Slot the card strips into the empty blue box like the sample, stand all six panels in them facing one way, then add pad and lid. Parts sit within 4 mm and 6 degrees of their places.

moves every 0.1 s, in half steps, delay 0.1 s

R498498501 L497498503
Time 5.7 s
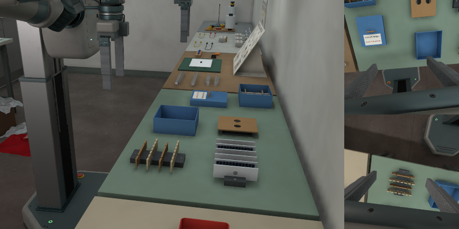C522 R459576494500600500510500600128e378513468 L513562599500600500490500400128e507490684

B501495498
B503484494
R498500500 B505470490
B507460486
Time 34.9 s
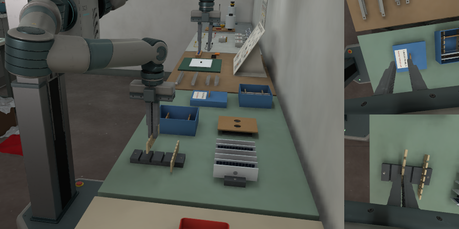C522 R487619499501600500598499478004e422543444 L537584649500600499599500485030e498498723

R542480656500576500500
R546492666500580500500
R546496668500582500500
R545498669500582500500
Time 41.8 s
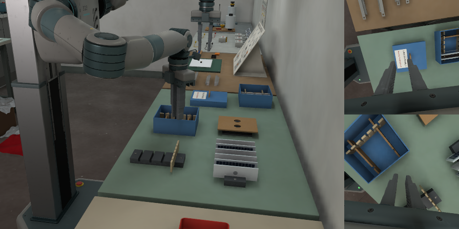C522 R506619530500600501561500421020e458549462 L537584650500600499599500485030e498498723

R489498326498398500500
R488502337498404500500
R492516364498420500500
R492530399498440500500
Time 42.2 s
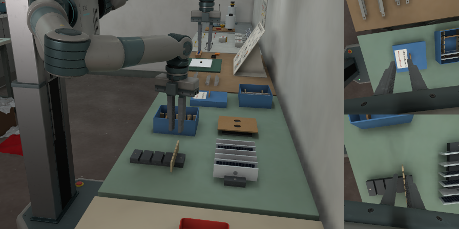C522 R504619503500600501593500463020e439545451 L537584649500600499599500485030e498498723

R494542441498462500500
R497542470
R498530489
R499516498
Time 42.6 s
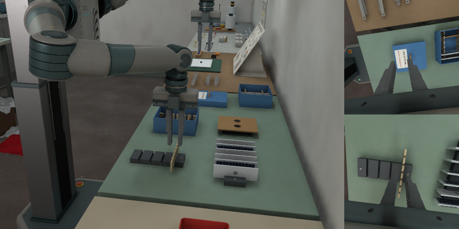C522 R504626493500600500599500484020e432546448 L537584649500600499599500485030e498498723

hold
hold
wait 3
R499498504
hold
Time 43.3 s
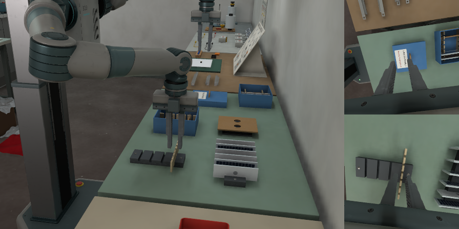C522 R504627492500600500599500484020e432547448 L537584649500600499599500485030e498498723

hold
R500498502
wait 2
R500510502
R500524502
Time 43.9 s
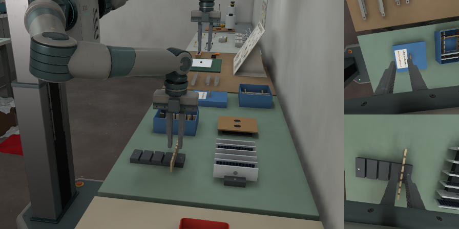C522 R504627493500600500599500484020e432547448 L537584649500600499599500485030e498498723

R498536501500500502500
R498538501e511508505
R498528501e509508504
R500516502500500500480e509504504
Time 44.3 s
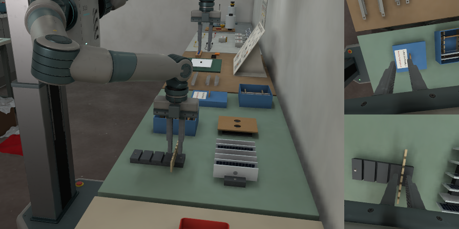C522 R504633493500600500599500484020e433549448 L537584649500600499599500485030e498498723

hold
hold
R498500501
R498498501
R498488501
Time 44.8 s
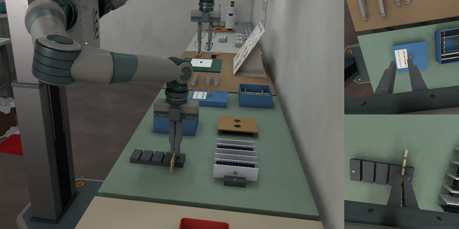C522 R504634493500600500599500484004e433549449 L537584649500600499599500485030e498498723

R498474501
R498444501
R499418506500504500500
R499398531500518500500
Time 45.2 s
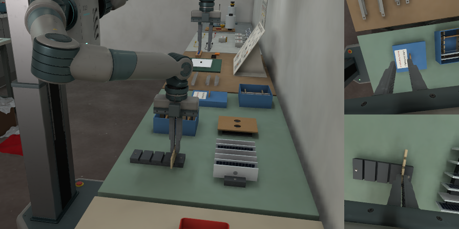C522 R504629493500600500599500484004e433548448 L537584649500600499599500485030e498498723

R499394562500538500500
R500420603500562500500e562476523
R500452634500582500500e586492537
R500480652500596500500e601506549
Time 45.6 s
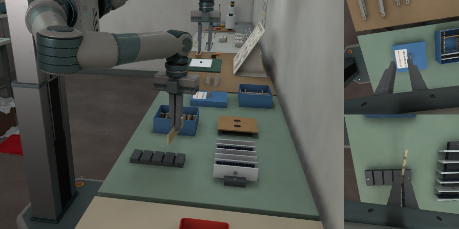C522 R504615503500600500593500463004e436543449 L537584649500600499599500485030e498498723

R500492663500602500500e613518562
R499496664500604500500e616522571
R498498662500602500500e617522580
R499498650502596500500e608518582
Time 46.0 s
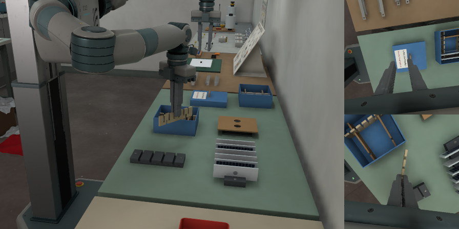C522 R504613528500600499561500421004e452545458 L537584650500600499599500485030e498498723

R499500631502584500500
R498512600502564500500
R498526569500546500500
R496544540500530498500
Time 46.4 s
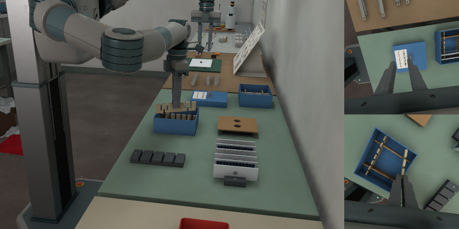C522 R505614548499600500522500402004e468547470 L537584650500600499599500485030e498498723

R497556520500520498500
R499552506500520498500
R498542501500524500500
R498526500500520500500
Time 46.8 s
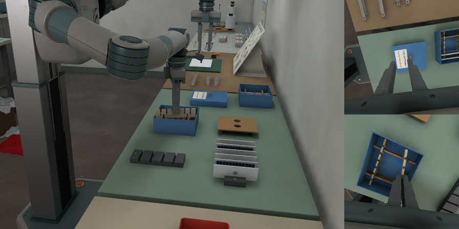C522 R504623551500600500507500400004e471554473 L537584650500600499599500485030e498498723

hold
hold
hold
hold
hold
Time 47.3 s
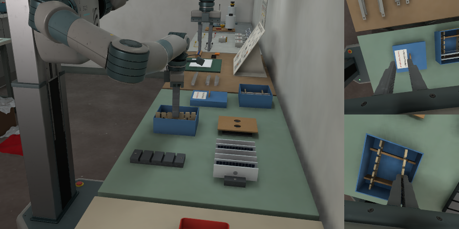C522 R504625551500600500502500400004e470555474 L537584650500600499599500485030e497498723

hold
hold
R499498498
hold
hold
R498498500
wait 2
R498500501500506500500
R498502501500514498500
R498506501500522498500
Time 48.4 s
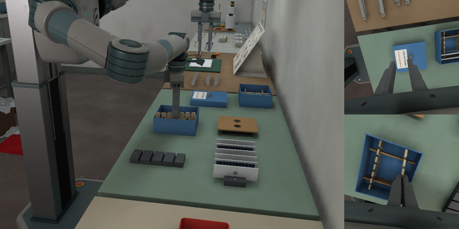C522 R504625551500600500500500400004e470555473 L537584650500600499599500485030e498498723

R496510499500528500500
R496512499500526500500
R496514499500518500500
R498514500
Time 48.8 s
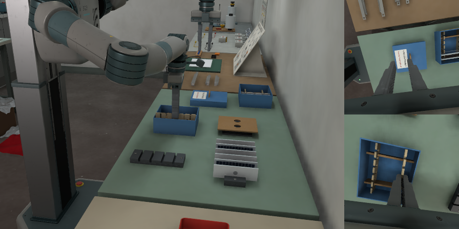C522 R504626551500600500488500401004e470557473 L537584650500600499599500485030e498498723

R498514500
R498514500
R498514500
R498514501
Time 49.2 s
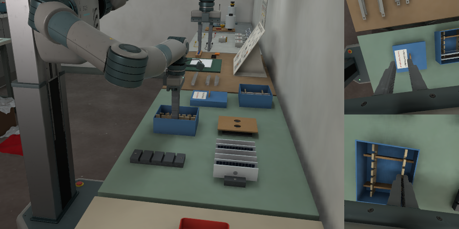C522 R504629551500600500484500401004e469559474 L537584650500600499599500485030e498498723

R498514501
R498514501
R498514500
R498514500
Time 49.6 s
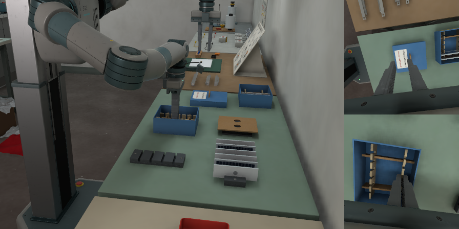C522 R504631551500600500484500401004e469560474 L537584650500600499599500485030e498498723

R498516500
R498516500
R498512500
R498508500
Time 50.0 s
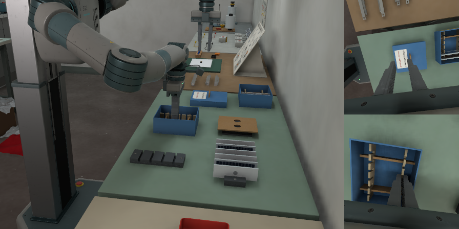C522 R504634551500600500484500401004e469561474 L537584650500600499599500485030e498498723

hold
hold
hold
hold
R498502500500500500510
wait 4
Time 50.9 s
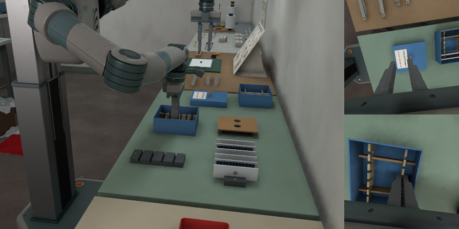C522 R504635551500600500484500401004e469562474 L537584650500600499599500485030e498498723

hold
hold
hold
R498490501e504490501
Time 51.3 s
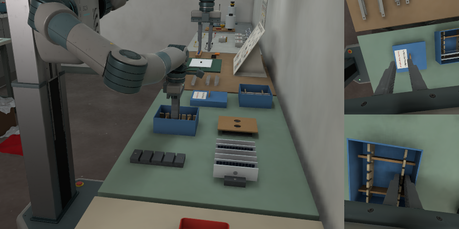C522 R504635551500600500484500401014e469562474 L537584650500600499599500485030e498498723

R498480500
R500458500
R498430500
R518416484
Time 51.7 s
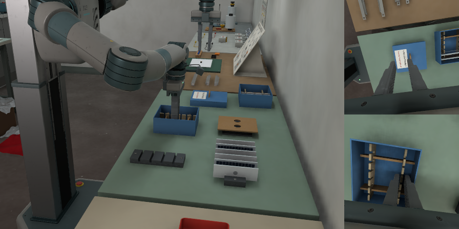C522 R504630551500600500484500401014e469559474 L537584650500600499599500485030e498498723

R550418455
R587438422
R615464398
R631482386
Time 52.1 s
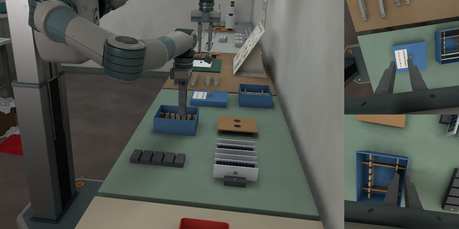C522 R513620544500600500484500401014e469553472 L537584650500600499599500485030e498498723

R638492379e506482501
R641496378500500498506e514482510
R641496376
R629502385499500498500
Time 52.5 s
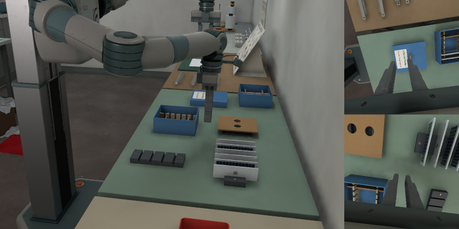C522 R535619525499600501484501401020e469550471 L537584650500600499599500485030e498498723

R611510399
R581522427
R550536456
R524536479
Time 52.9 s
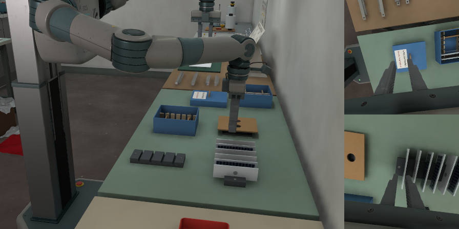C522 R551621511499600501484501401020e473549475 L537584650500600499599500485030e497498723

R506526491
hold
R498504500
hold
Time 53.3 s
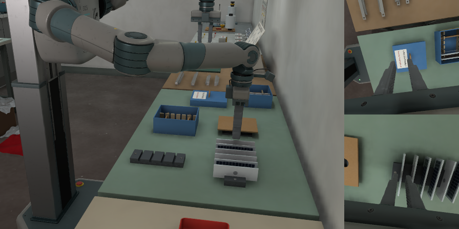C522 R553625509500600500484500401020e474551477 L537584650500600499599500485030e497498723

hold
hold
R498512501
R497524503
R497534503
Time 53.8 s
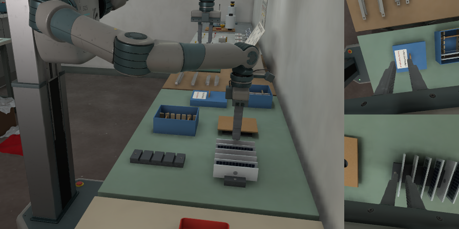C522 R553626509500600500484500401020e474551477 L537584650500600499599500485030e497498723

R498534501
R498526500
R498516500500500500480
hold
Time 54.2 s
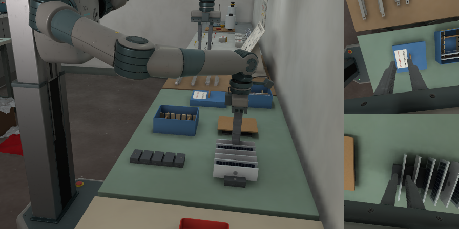C522 R553632509500600500484500401012e474554478 L537584650500600499599500485030e497498723

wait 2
R498498501
R498490501
R498474501
R498444500
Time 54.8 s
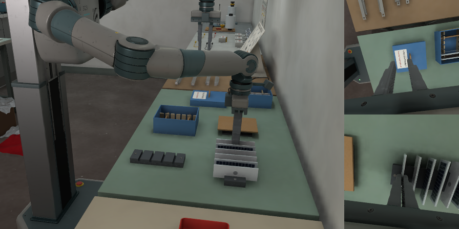C522 R553632509500600500484500401004e474554478 L537584650500600499599500485030e498498723

R493416502500498498500
R472396522500482498500
R445394548500462500500
R413420578500436500500
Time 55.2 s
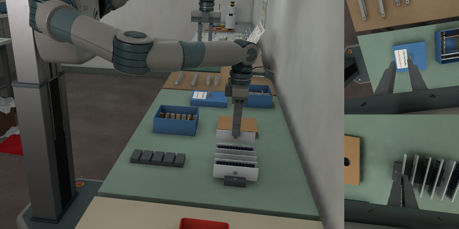C522 R552621510500600500486500401004e474549476 L537584650500600499599500485030e497498723

R387452600500418502500
R370480613500406502500
R362492619501400502500e488498489
R359498622501398502500e497500497
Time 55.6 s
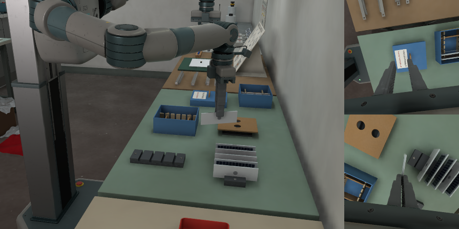C522 R538612523501600499524499403004e470545471 L537584650500600499599500485030e497498723

R359500622501398502500
R357500624501398502500
R359500622501400502500
R365500617500404502500
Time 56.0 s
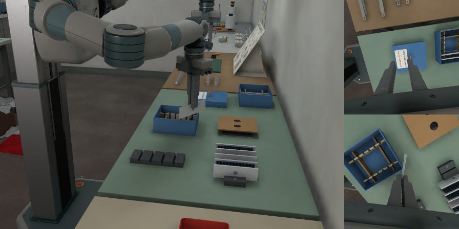C522 R514611544501600500576499435004e470545472 L537584650500600499599500485030e498498723

R375502608500412502500
R401514585500430502500
R430528559501450502500
R459542535501470502500e515526522
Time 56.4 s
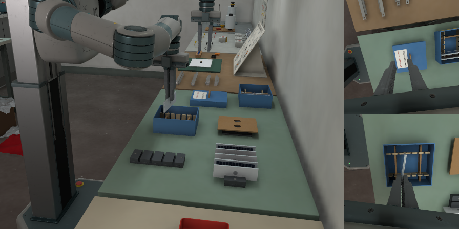C522 R497612559501600499596499471004e475547477 L537584650500600499599500485030e498498723

R479550518
R490550508
R496544501
R498530500
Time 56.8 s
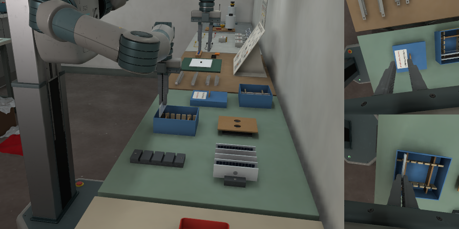C522 R492619563500600500599500484004e477551480 L537584650500600499599500485030e498498723

hold
hold
hold
hold
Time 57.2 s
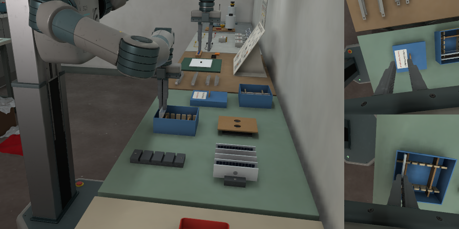C522 R492623563500600500599500484004e476554480 L537584650500600499599500485030e498498723

hold
R496502499
R496506499
R496510499
R498512500
R498512500
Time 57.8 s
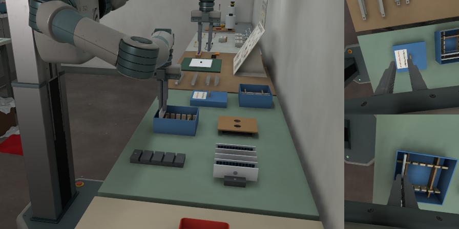C522 R492624563500600500599500484004e476554480 L537584650500600499599500485030e498498723

R498514500
R498514500
R498514500
R498512500
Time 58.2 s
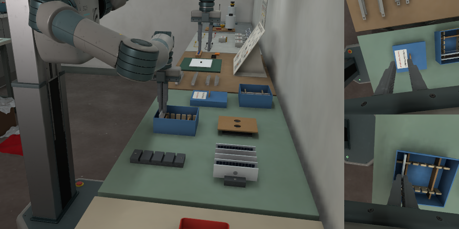C522 R492626563500600500599500484004e476556480 L537584650500600499599500485030e498498723

R498512500
R498512500
R498514500
R498512501
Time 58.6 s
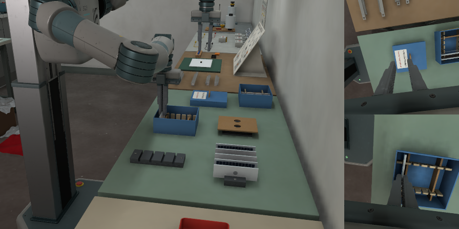C522 R492629563500600500599500484004e476557480 L537584650500600499599500485030e498498723

R498510501
hold
hold
hold
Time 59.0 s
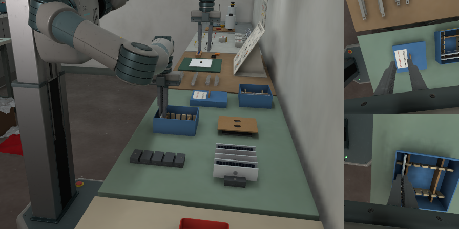C522 R492630563500600500599500484004e476558480 L537584650500600499599500485030e498498723

R498498500500500500500
hold
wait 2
R498498500500500500510
R498498500500500500509
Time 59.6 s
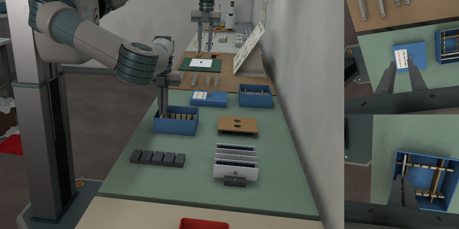C522 R492630563500600500599500484005e476558480 L537584650500600499599500485030e498498723

hold
hold
R498490500
R498466500
R507444489500492500500
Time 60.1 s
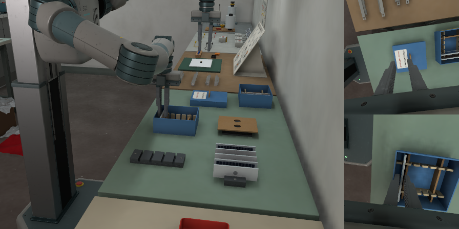C522 R492630563500600500599500484013e476558480 L537584650500600499599500485030e498498723

R534434461500472500500
R564440429500450500500
R592460401500430500500
R609480382500418500500
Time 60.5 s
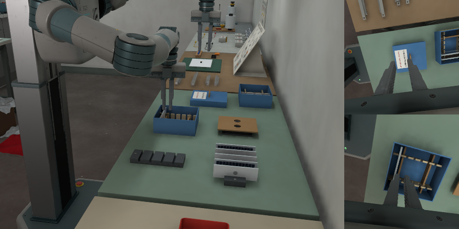C522 R498621557500600500600500500013e474552477 L537584650500600499599500485030e498498723

R617492374500410500500
R619496373500408500507
R620496371500406498500
R620496371500406498500
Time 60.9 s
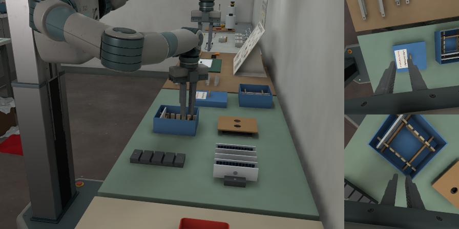C522 R517619538499600500589501545020e468547470 L537584650500600499599500485030e498498723

R620498369500406498500e500482498
R620498371499406498500
R619498373499408498500
R611502381499414498500
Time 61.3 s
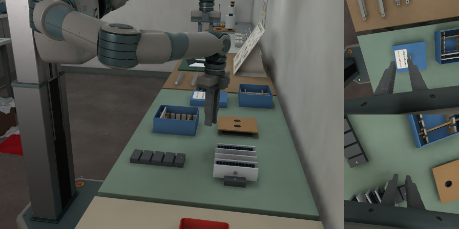C522 R536619518499600501556500583020e466544468 L537584650500600499599500485030e497498723

R592510399499426498500
R570522424499444498500
R542534455497466497500
R520536478497482497500
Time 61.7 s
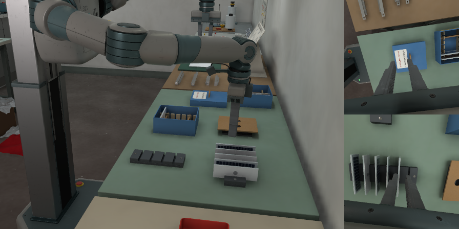C522 R550621502499600501521499598020e470544472 L537584650500600499599500485030e497498723

R506526493
hold
hold
hold
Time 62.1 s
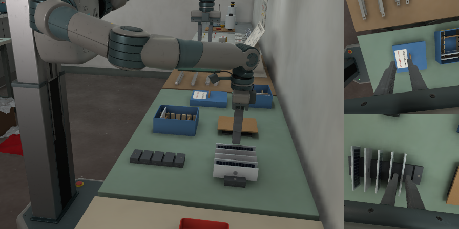C522 R552625500500600500516500599020e472546473 L537584650500600499599500485030e497498723

hold
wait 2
R498510501
R498524501
R498534501
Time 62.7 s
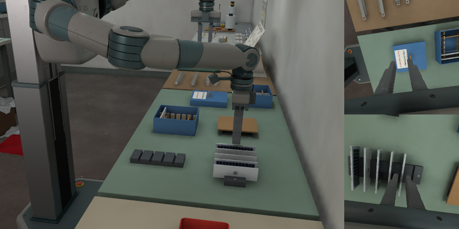C522 R552626501500600500516500599020e472547473 L537584650500600499599500485030e497498723

R498536501
R500526502
R498516501500500500480
hold
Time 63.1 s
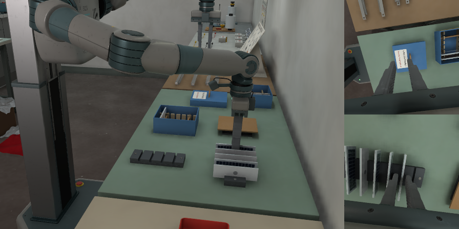C522 R552631501500600500516500599020e472550474 L537584650500600499599500485030e497498723

hold
hold
R498498500
R498488500
R498474500
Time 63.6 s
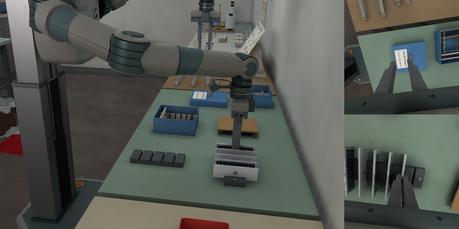C522 R552632501500600500516500599004e472550474 L537584650500600499599500485030e497498723

R498444500
R495418505500504498500
R475396527500518500500
R452392554500538500500
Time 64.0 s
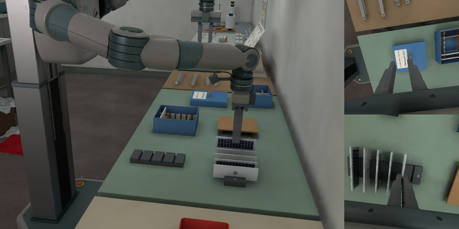C522 R552624501500600500517500599004e472547473 L537584650500600499599500485030e497498723

R424420584500560500500
R404452606502576500500
R391480620502588500500e485494486
R385492626501592502500e497498497
